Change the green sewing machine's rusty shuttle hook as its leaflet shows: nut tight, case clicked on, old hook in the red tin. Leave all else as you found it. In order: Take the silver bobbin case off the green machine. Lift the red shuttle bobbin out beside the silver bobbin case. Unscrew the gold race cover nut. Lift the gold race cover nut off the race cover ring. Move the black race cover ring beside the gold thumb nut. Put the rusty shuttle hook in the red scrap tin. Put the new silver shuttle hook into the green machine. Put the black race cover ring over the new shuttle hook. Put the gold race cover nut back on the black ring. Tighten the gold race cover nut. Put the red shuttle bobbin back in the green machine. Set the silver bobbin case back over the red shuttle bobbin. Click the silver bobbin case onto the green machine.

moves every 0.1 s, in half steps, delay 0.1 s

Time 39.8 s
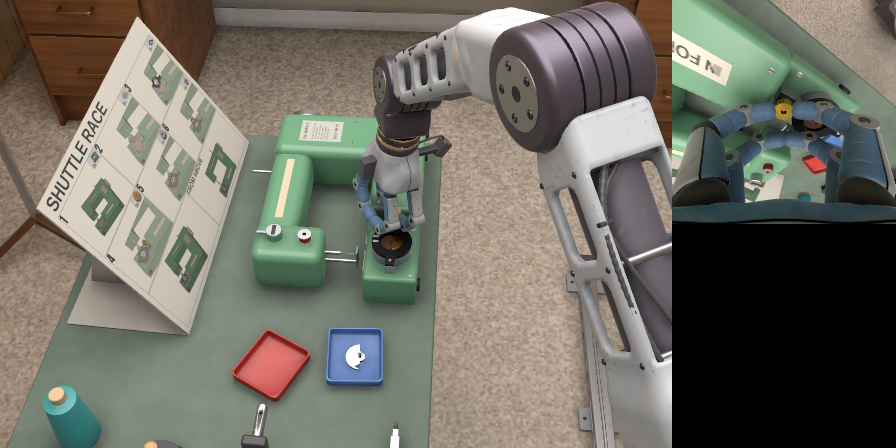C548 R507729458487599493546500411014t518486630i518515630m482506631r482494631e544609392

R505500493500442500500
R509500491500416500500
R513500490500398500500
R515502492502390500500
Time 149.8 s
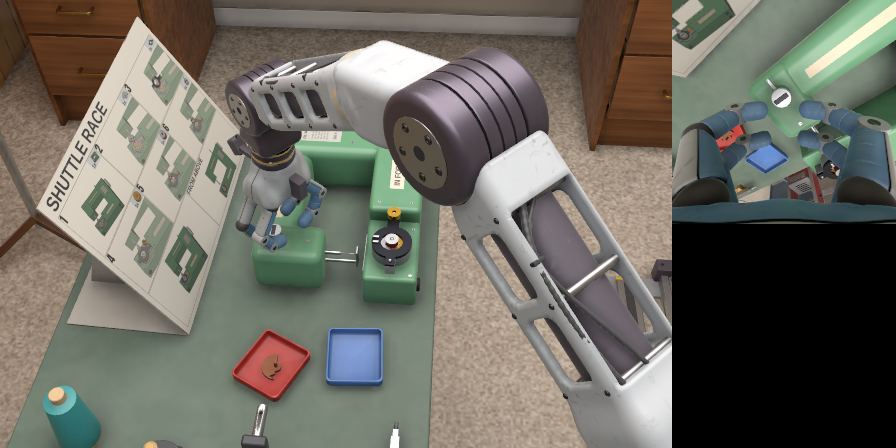C548 R470724450500600500567500574030t519477631i518523631m482523631r482477631e522616385

R500500500
hold
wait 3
R500512500
R498524500500498500500
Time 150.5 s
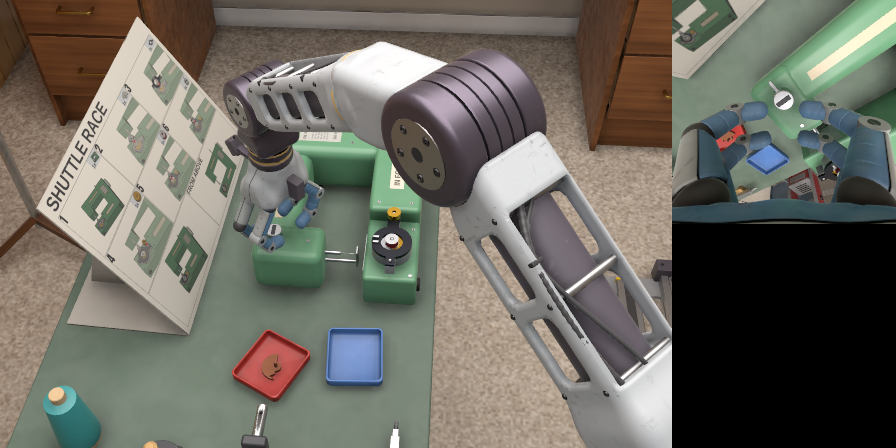C548 R470725450500600500567500574030t519477631i518523631m482523631r482477631e521616385

R498528500
R498522502t500503500i500498500m500498500r500502500
R500518502t500506500i500495500m500495500r500505500
R500514500i500495500m500495500r500505500
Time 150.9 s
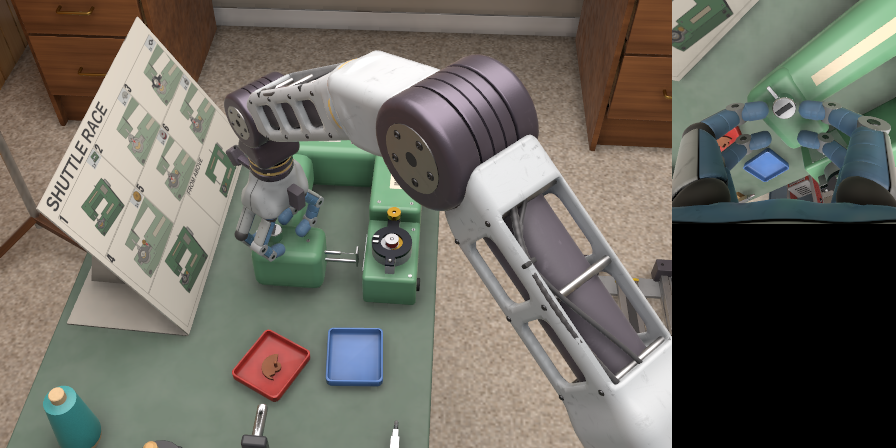C548 R470730451500600500566500575026t519480631i518521631m482521631r482479631e520619386

Rt500500499i500498499m500498499r500502499
R500504500t500502498i500494497m500495497r500505497
Rt500506496i500489494m500490494r500510494
Rt500509496i500487493m500488493r500512493
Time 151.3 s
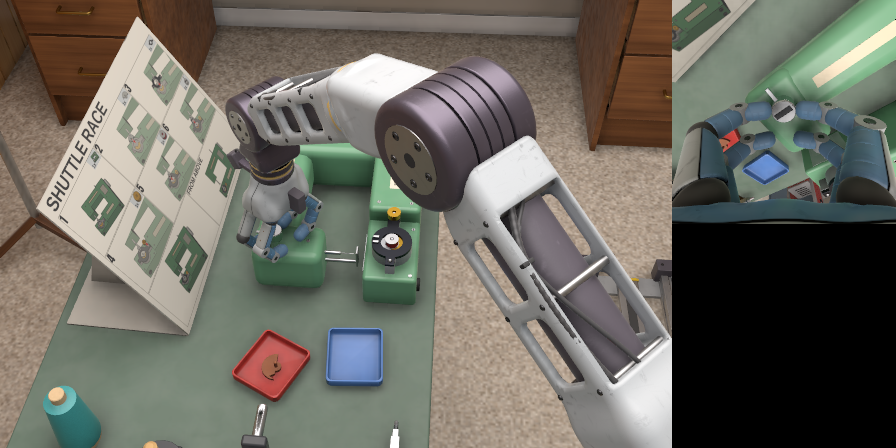C548 R470731451500600500566500575020t519482629i518518629m482515628r482485628e520619387

Ri500488495m500491496r500509496
Rt500510496i500487494m500494498r500506498
Ri500486494m500497500r500503500
hold
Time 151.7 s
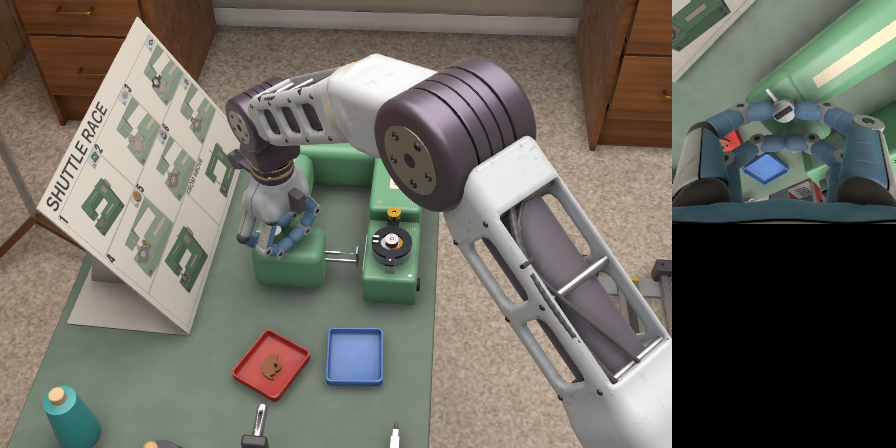C548 R470731451500600500566500575019t519483630i518518629m482507625r482493625e520619387

R500502500
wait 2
R500484500
R504466499
R522460497
